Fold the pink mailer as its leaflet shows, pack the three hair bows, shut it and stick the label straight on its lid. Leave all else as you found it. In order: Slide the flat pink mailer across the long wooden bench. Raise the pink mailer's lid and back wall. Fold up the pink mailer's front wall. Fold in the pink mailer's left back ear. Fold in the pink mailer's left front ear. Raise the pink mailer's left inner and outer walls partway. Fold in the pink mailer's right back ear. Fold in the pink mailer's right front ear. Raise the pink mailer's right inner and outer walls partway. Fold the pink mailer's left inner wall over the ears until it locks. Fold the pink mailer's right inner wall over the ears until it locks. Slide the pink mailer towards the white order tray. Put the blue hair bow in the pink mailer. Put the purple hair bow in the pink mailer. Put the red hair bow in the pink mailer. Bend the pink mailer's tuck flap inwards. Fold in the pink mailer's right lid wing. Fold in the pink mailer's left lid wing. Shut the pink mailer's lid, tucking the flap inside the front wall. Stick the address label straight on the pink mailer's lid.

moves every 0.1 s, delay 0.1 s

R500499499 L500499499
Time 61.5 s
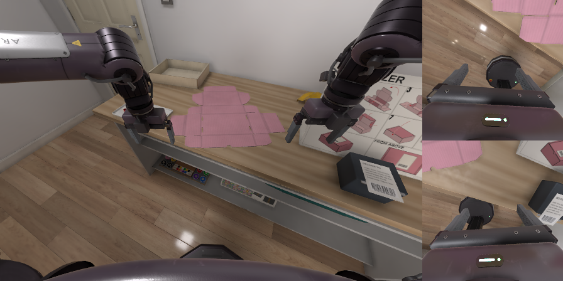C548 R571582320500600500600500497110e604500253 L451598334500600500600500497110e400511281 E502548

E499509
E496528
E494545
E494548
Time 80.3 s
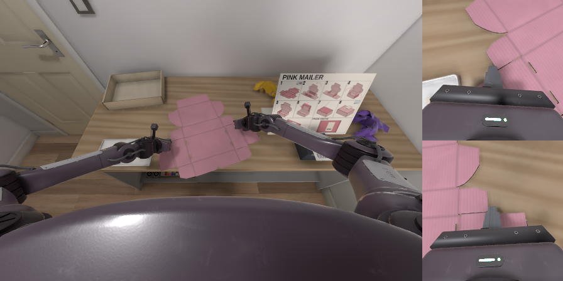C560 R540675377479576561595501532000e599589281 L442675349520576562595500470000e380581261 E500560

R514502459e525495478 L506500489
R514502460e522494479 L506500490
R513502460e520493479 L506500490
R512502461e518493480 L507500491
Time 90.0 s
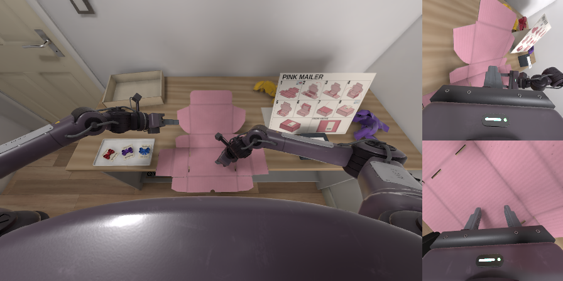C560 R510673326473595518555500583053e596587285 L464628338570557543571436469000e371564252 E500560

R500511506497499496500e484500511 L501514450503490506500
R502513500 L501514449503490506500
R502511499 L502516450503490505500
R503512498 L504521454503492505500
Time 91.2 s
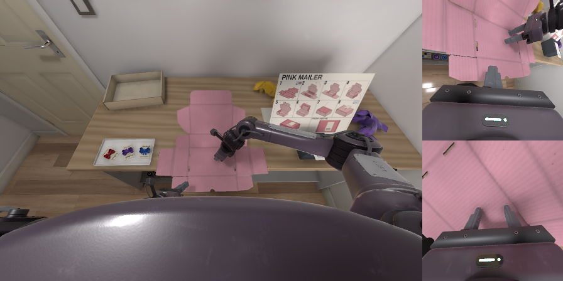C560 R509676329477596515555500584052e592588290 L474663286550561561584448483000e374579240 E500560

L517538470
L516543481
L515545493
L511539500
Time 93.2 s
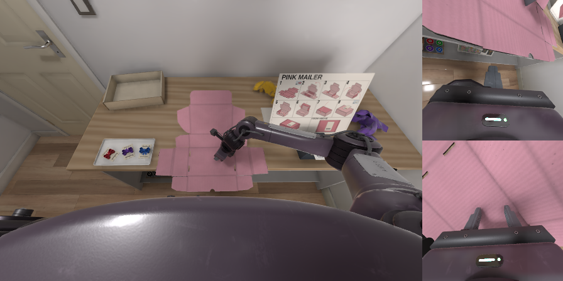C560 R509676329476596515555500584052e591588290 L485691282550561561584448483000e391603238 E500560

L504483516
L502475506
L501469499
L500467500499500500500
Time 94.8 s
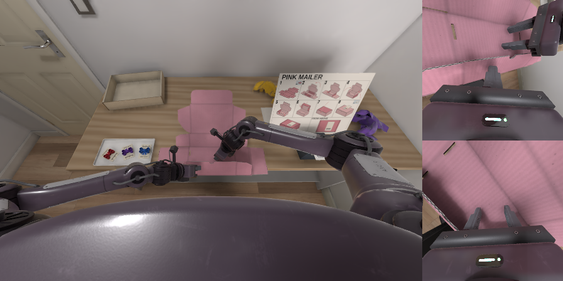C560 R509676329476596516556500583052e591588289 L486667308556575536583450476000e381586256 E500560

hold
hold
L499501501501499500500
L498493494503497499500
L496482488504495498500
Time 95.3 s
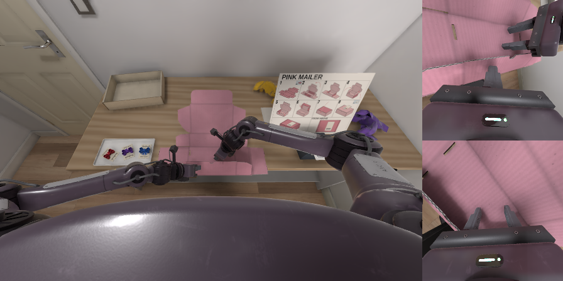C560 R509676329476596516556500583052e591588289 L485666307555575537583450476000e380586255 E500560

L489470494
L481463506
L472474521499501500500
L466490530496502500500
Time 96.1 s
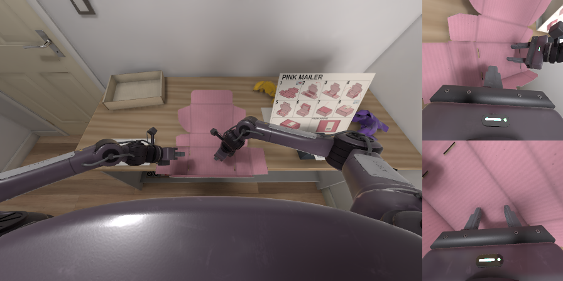C560 R509676329477596516556500583052e592588289 L465654323558576529581446478000e374572257 E500560

L471510539490506500500
L472511539490505500500
L478515541492504500500
L486520542494503500500
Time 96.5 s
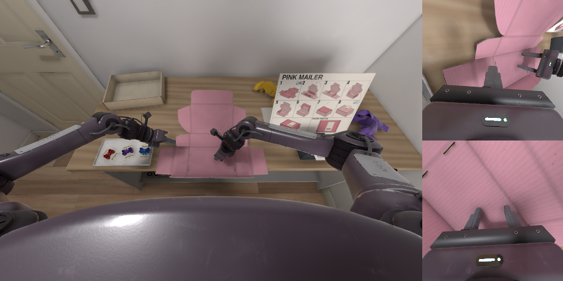C560 R509676329477596516556500583052e592588289 L453658339561578515579442480000e379575267 E500560

L498525541
L509528536
L520523520
L525514502
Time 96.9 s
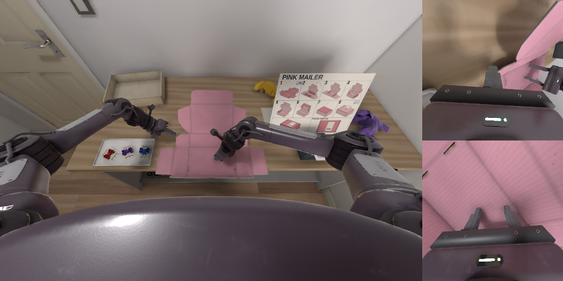C560 R509676329477596516556500583052e592588288 L453670357562578508578440481000e397583285 E500560

L513503484
L499493472
L496489466500500500500e474493476
L501488467
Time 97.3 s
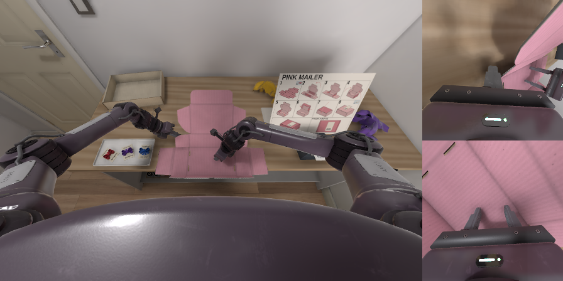C560 R509676328476596516555500583052e592588288 L457670351561579509579441481000e393583280 E500560

L509488470
L517488475
L525488483
L530489489501500501500
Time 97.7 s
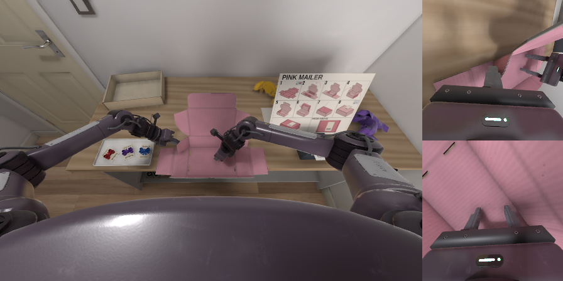C560 R509676329476596516555500583052e592588289 L462664338561579509579441481000e385581272 E500560

L532494495505497505500
L532501501509493508500
L530509507512492509500
L526515513512493509500
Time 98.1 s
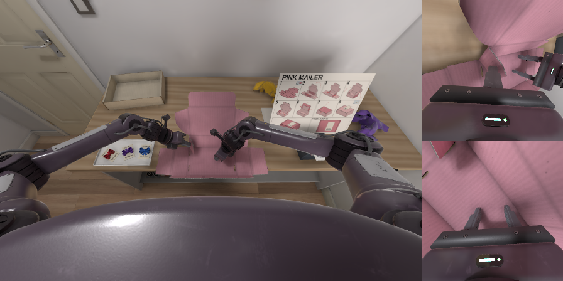C560 R509676329477596516555500583052e592588289 L474662336555582518584448481000e387584272 E500560

L520519515511493509500e518515511
L513519514509494508500
L506512509506497505500
L501502501
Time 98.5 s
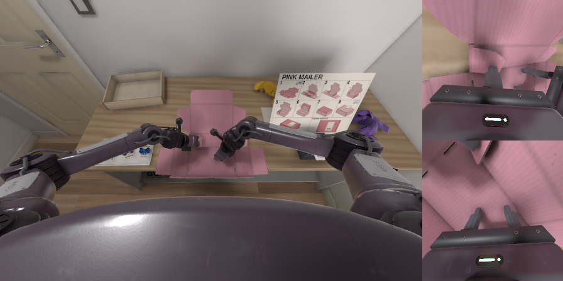C560 R509675329476596516555500583052e592588289 L483669342541584537591463483000e393590276 E500560

L500488491
L500476484
L500462485
L498454491
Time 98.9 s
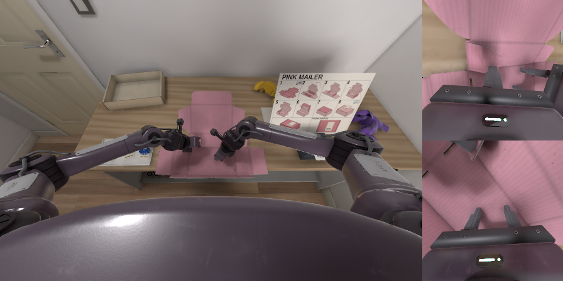C560 R509675329476596516555500583052e592588289 L483665339539583539592465483000e392589274 E500560

L491463495
L484478498
L488490500
hold
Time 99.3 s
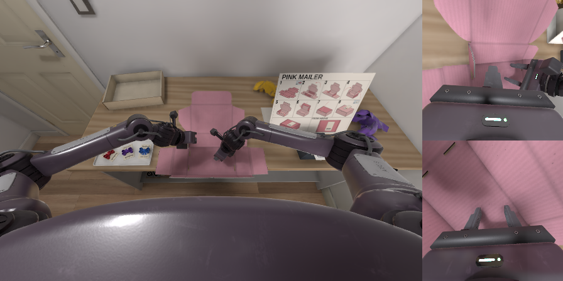C560 R509675329476596516555500583052e592588289 L478649336539583539592465483000e385582272 E500560

hold
hold
hold
hold
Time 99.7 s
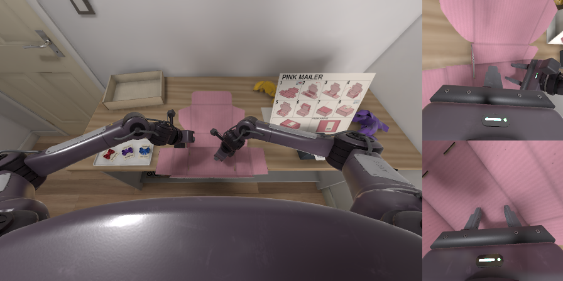C560 R509675329476596516555500583052e592588289 L478649336540583539592464483000e385582272 E500560

L490504489499500499500
L479508478499501498500e481486478
L470510470499501497500
L465511466498501497500
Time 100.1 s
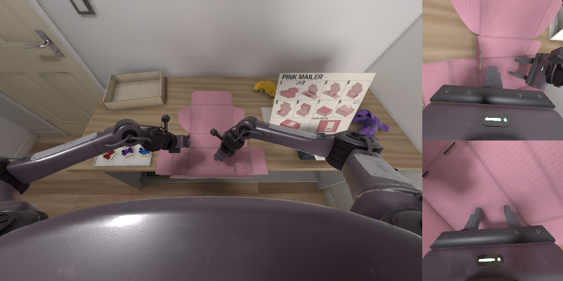C560 R509675329476596516555500583052e592588289 L470652328542583537591462483000e378576263 E500560

L464513463498502497500
L465513463498502496500
L464513463498501496500
L465513463499501497500
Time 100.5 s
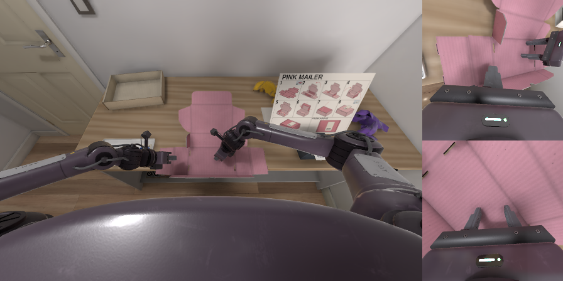C560 R509675329476596516555500583052e592588289 L456657314547582534588457482000e371567251 E500560

L472515460499502498500
L482518457499501498500
L498521459
L513521465
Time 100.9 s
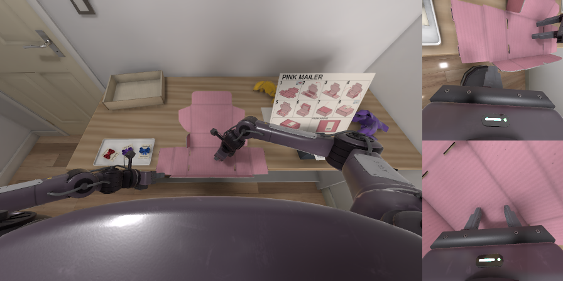C560 R509676329477596516555500583052e592588289 L445664296550581532587454481000e368555241 E500560

L527516483
L534509501499500500500
L527500517
L515493527
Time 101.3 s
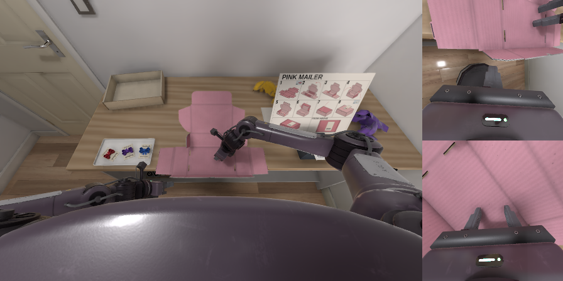C560 R509675329476596516555500583052e592588289 L457669292550581532587454481000e370565244 E500560

L509490531499501500500
L509490532
L516491529499501500500e507513519
L524492523498501501500
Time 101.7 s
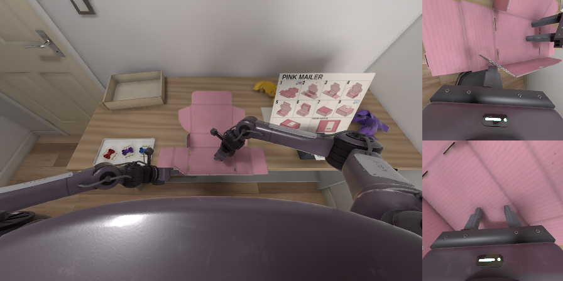C560 R509676329477596516555500583052e592588289 L462666305551581530586453481000e372570250 E500560

L531495515497502502500
L534499506496502502500
L534503495496502503500
L531506487496503503500
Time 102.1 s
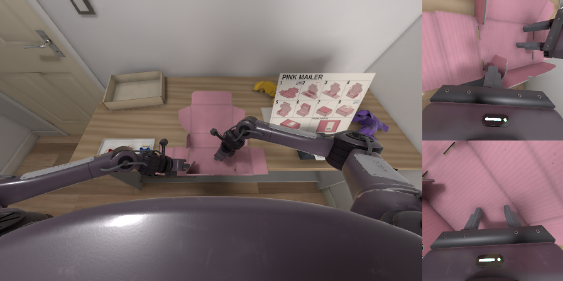C560 R509676329477596516555500583052e592588289 L476665308548584524587455481000e379580260 E500560

L524509480496503503500
L517509479496502503500
L509506486
L503501496
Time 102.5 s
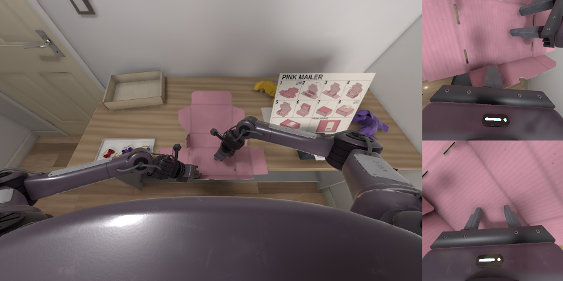C560 R509676329476596516555500583052e592588289 L484668301546587518588458480000e383586263 E500560

L500489508
L500476516
L499463515
L496455509e494481509
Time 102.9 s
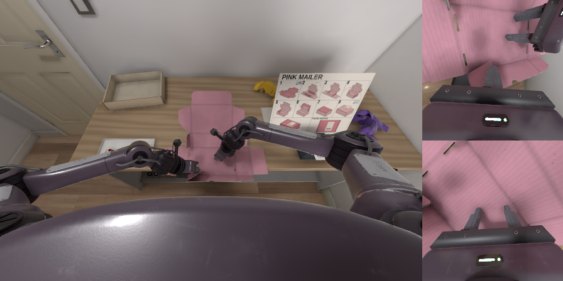C560 R509676329476596516555500583052e592588289 L484658306546587518588457480000e383584266 E500560

L481464503501499499500
L465478497502498498500
L455491490503498496500
L453500487505497495500
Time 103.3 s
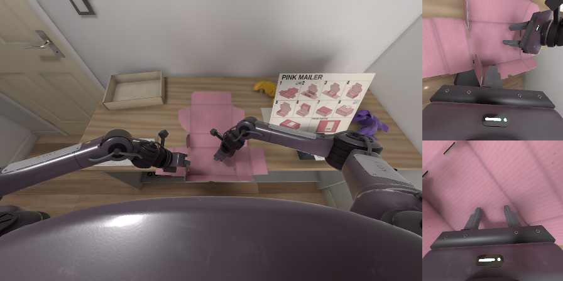C560 R509676329476596516555500583052e592588289 L470647305548585522587455481000e373569255 E500560

L457513486507495494500
L463525487508494493500
L470535488509494492500
L476541488509493492500
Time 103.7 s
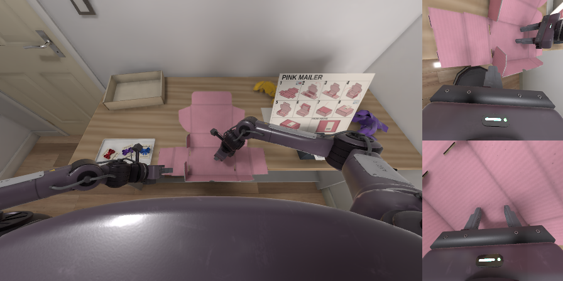C560 R509676329476596516555500583052e592588289 L455655300554578533584449482000e368556243 E500560

L478544489509493493500
L480545490509494493500
L484546497506496495500
L490546506503497497500
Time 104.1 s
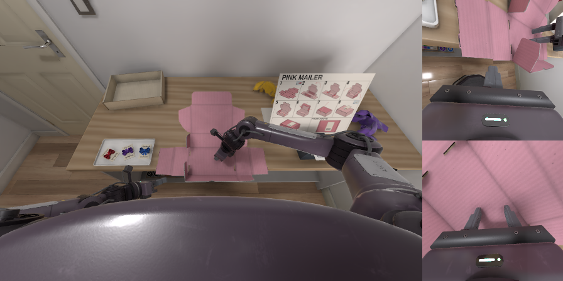C560 R509676329477596516555500583052e592588289 L445675295558566547580442483000e369563241 E500560

L497538517502498499500e512535511
L501524523
L499497519
L496473510
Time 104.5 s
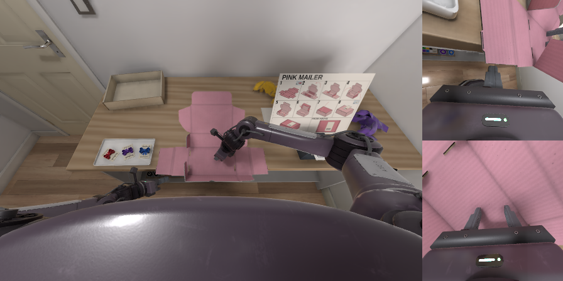C560 R509676329477596516555500583052e592588289 L443687303558564550579441483000e374576245 E500560

L498460504
L503457501
L510457501
L517459502
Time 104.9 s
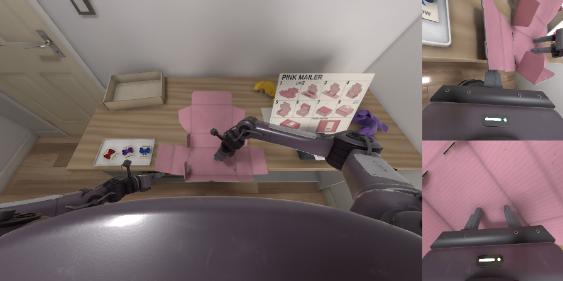C560 R509676329476596516555500583052e592588289 L444669304558564550579442483000e369562242 E500560

L524462502
L529466502
L535471501
L539477500
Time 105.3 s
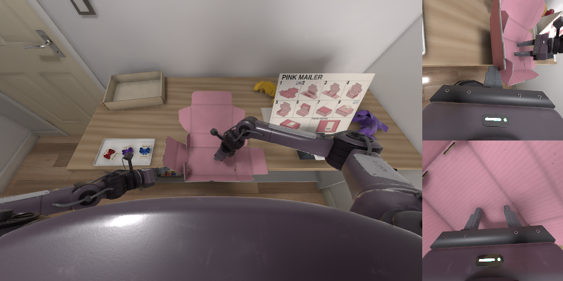C560 R509676329477596516555500583052e592588289 L456654304558564550580442483000e369558242 E500560

L542485500
L543492501
L538498501
L530501500
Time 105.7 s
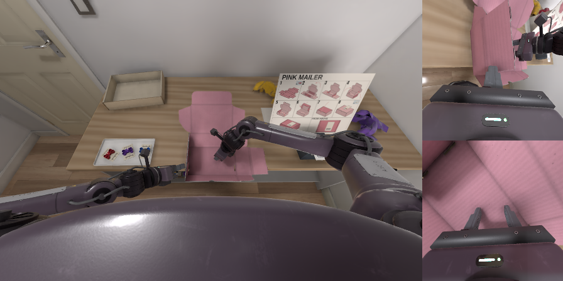C560 R509676329477596516555500583052e592588289 L472650304558564550579442483000e370565245 E500560

L517502500
L506501498
L502500490
L502500481
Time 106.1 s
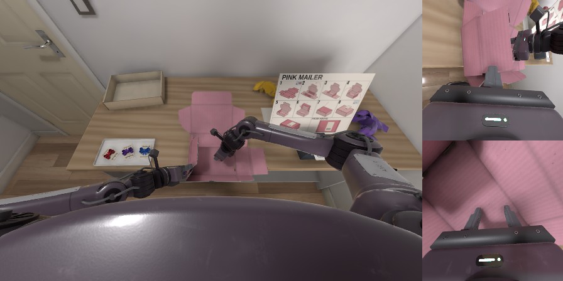C560 R509676329477596516555500583052e592588289 L478651302558564550579441483000e372572246 E500560

L505500481
L509499486e501504502
L507499494
hold
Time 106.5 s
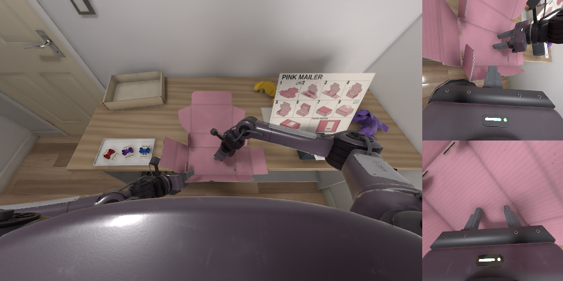C560 R509675329476596516555500583052e592588289 L480650297558564550579442483000e372573246 E500560

hold
hold
hold
hold
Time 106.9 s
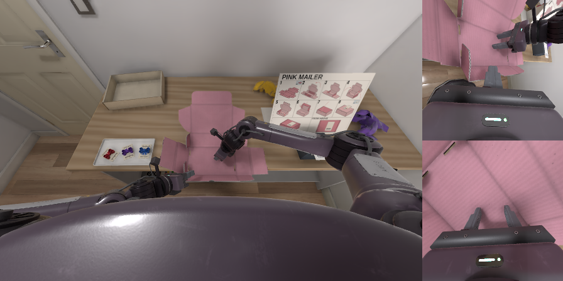C560 R509676329476596516555500583052e592588289 L480650297558564550579441483000e372573246 E500560

L501500499
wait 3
R503512497500499499460 L501500500500500500540
R503512497500499499460 L501500500500500500540
R503512497499499500460 L500500500500500500540
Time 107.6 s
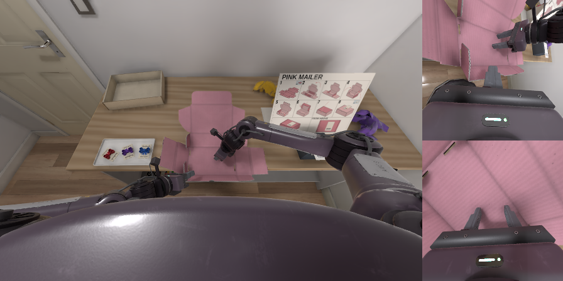C560 R509676329477596516555500583052e592588289 L480650296558564550579441483000e372573246 E500560

L500500500500500500540
L501500500500500500540
R502513496499500499461 L501500500500500500533
hold
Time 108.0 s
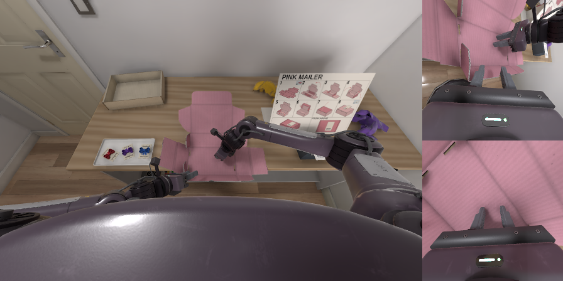C560 R509675329476596516555500584019e591588290 L480650296558564550579441483051e372573246 E500560

hold
R502512497500499500500
hold
hold
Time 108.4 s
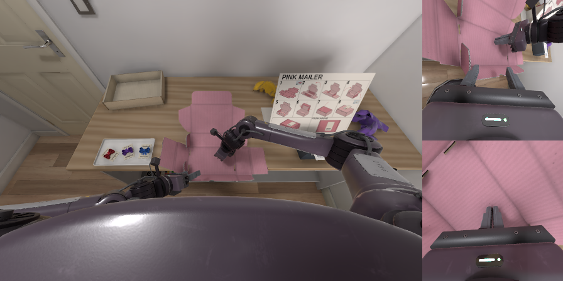C560 R509675329476596515555500584000e592588289 L480650296558564550579441483062e372573246 E500560

hold
L503499505499502503500
L508498513498505509500
R502505498 L511496519498508513500
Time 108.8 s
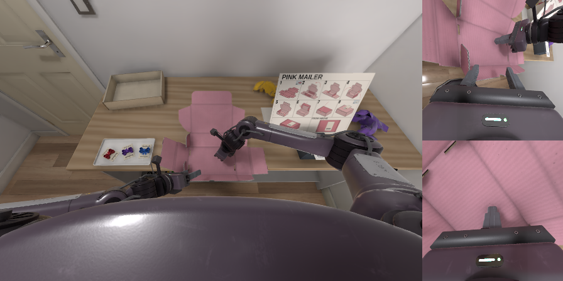C560 R509676329477596516555500584000e592588290 L481650298557567548581444482062e373573247 E500560

R502491498 L512495521497509515500
R507478500499503502500 L511494522497509516500
R515470505498508505500 L511493520497509516500
R524477507496511507500 L511494519497509516500
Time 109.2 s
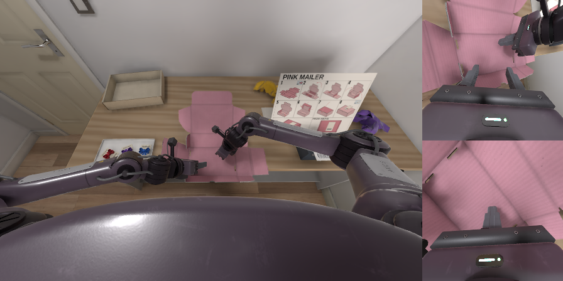C560 R512669328475596515558502582000e594586287 L486647307546580539588462472062e378579257 E500560

R528488510494513508500 L510495520497509516500
R530495513494514509500e520491487 L510495521497509516500
R530496514494515510500 L510495521497509516500e545498551
R529495514494515509500 L510498520497509516500e543488548
